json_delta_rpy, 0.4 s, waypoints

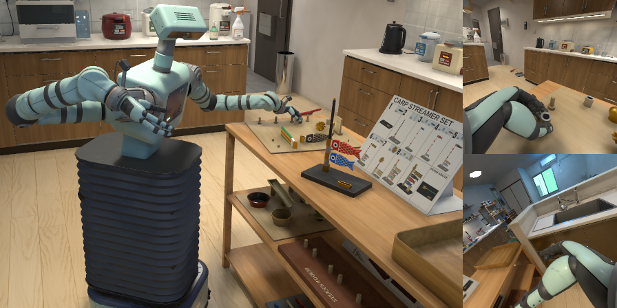R 296 -477 343, 72 57 -39, 53 -82 -21, 81, tips 13 -10 103, 18 89 104, 3 90 105. L 503 608 25, 76 8 -65, 10 -99 0, 13, tips 13 -26 105, 20 -52 105, 6 -51 105. Base. Camera 748 -1523 732, -24 89 -39, 96 27 3

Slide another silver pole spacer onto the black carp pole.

{"right": {"position": {"x": 0.3, "y": -0.8, "z": -0.4}, "rotation": {"roll": 0.0, "pitch": -0.1, "yaw": -0.1}}, "left": {"position": {"x": 2.7, "y": -9.6, "z": 40.0}, "rotation": {"roll": 0.3, "pitch": -0.4, "yaw": 0.0}, "grip": 0.00, "thumb": {"thumb_x": 0.2, "thumb_y": -6.6, "thumb_z": -1.5}, "index": {"index_x": 0.0, "index_y": 4.1, "index_z": -1.0}, "middle": {"middle_x": -1.0, "middle_y": 3.1, "middle_z": -1.0}}, "base": {"forward": -0.3, "left": -0.2, "turn_left": 0.0}}
